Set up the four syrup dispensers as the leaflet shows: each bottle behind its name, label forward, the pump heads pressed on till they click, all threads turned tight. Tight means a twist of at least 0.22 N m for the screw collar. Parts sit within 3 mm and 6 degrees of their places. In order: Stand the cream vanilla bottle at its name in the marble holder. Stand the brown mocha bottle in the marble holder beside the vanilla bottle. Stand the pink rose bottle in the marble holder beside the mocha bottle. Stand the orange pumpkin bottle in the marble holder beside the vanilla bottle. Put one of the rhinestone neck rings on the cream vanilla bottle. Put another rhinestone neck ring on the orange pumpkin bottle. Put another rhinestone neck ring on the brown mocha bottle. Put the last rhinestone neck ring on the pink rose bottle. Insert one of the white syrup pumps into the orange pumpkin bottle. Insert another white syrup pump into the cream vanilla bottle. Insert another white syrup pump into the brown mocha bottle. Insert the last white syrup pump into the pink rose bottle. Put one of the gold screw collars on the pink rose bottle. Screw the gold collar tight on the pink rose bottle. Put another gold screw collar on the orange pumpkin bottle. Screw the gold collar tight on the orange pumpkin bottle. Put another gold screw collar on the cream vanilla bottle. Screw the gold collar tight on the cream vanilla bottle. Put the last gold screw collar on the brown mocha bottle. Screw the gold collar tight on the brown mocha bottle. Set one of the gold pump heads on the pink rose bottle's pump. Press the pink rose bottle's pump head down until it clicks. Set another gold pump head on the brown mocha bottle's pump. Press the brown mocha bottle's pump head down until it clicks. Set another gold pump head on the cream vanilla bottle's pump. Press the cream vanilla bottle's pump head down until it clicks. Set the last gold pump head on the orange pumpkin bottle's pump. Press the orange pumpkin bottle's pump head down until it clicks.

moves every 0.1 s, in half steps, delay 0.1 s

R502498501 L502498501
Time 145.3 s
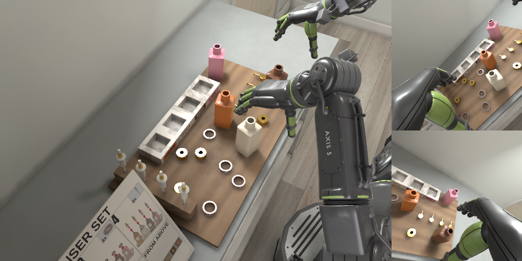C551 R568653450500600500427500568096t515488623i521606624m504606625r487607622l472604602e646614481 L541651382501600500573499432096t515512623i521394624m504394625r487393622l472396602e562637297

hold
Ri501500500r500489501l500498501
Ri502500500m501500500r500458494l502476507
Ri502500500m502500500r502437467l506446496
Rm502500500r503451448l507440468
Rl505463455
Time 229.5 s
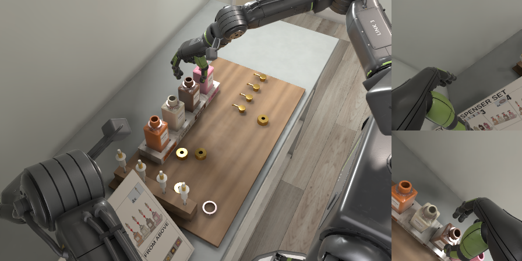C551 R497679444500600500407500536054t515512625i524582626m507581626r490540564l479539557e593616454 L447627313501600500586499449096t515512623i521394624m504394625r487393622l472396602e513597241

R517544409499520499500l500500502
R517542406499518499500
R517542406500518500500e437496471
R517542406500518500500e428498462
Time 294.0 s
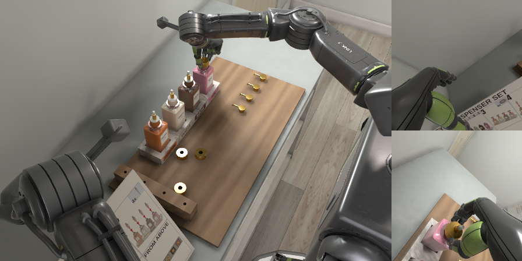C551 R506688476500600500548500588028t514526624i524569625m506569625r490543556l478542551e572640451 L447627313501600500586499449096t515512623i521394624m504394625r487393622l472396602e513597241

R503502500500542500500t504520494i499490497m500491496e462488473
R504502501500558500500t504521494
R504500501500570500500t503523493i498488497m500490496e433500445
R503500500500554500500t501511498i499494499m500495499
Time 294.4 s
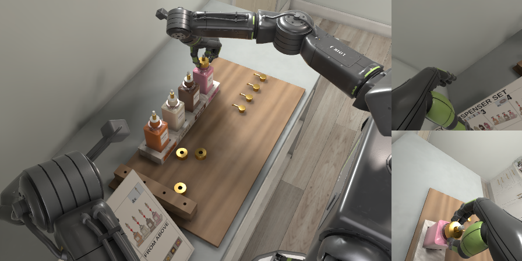C551 R506688476500600500578500563028t515526624i524569625m506568624r490543556l478542551e563639444 L447627312501600500586499449096t515512623i521394624m504394625r487393622l472396602e513597241

R504500501500524500500t499500500i500500501m500500501
Rt500498500i500502500m500502500
R504500501500500500500t501496500i500504500m500504500
Rt501493500i500508500m500508500r500498502l500499502
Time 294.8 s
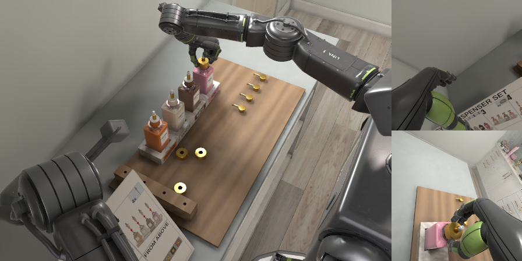C551 R506688476500600500588500548033t514523624i524570625m506570625r490543556l478542551e556639438 L447627313501600500586499449096t515512623i521394624m504394625r487393622l472396602e513597241

Rt501493500i500506500m500506500r500499504l500499503
Rr500497505l501498506
R503498500500500500500t500499500m500501500r500499506l501499504
Rr500500504l500500502
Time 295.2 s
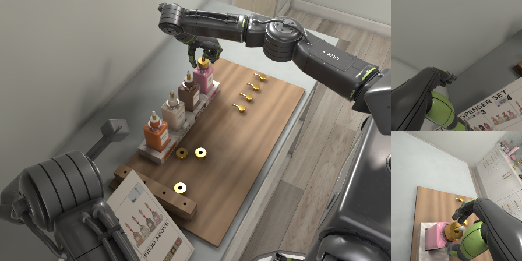C551 R506689476500600500588500548046t515516624i524577625m506577625r490540560l478540555e556640438 L447627313501600500586499449096t515512623i521394624m504394625r487393622l472396602e513597241

R504498498r500501503l500500502
Rr500500502
Rr500500502
Rl501500501
R503498500500502500500r500500501l501500501
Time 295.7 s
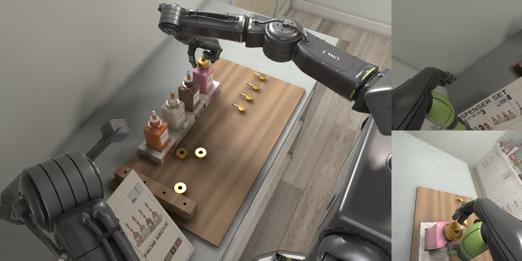C551 R506689476500600500588500547046t515516624i524577625m506577625r490540565l478540558e556640438 L447627313501600500586499449096t515512623i521394624m504394625r487393622l472396602e513597241

R503496500e495492490
R503496500500484500500l500499501
R506496500500454500500
R506498500499428501500
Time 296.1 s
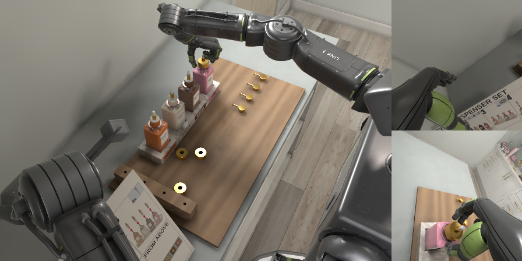C551 R506688476501600500586499551046t515516624i524577625m506577625r490540566l479539559e557638439 L447627313501600500586499449096t515512623i521394624m504394625r487393622l472396602e513597241

R504498501499412501500e575480555
R504498501499404501500
R504498498499402501500
R503498497499402501500e585492539
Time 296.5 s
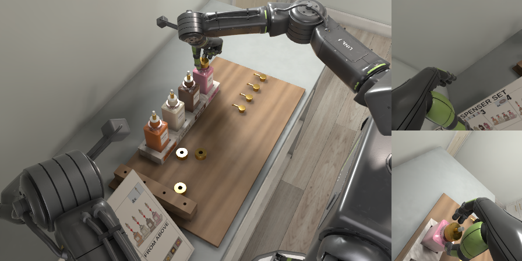C551 R506688476500600500539500592046t515516624i524577625m506577625r490540566l479539559e573634451 L447627313501600500586499449096t515512623i521394624m504394625r487393622l472396602e513597241

R501498499499402501500
R503498500499402501500
R503498500500402503500e578508522
R503500500500404503500
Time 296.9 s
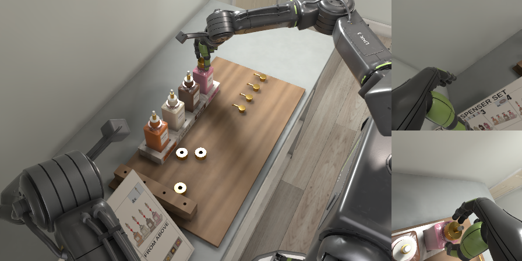C551 R506688476501600500465500594046t515516624i524577625m506577625r490540566l479539559e592634459 L447627313501600500586499449096t515512623i521394624m504394625r487393622l472396602e513597241

R503498500499408501500
R503498500499414501500
R501496501500420503500
R503498503499424501500
